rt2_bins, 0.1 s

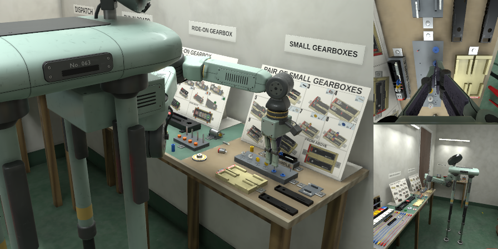R 643 -105 58, 0 1 -100, -100 1 0, 0. Base. Camera -285 -774 628, 60 71 -37, 76 -65 -1

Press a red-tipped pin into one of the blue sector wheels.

0 128 128 128 128 128 128 255 128 128 128
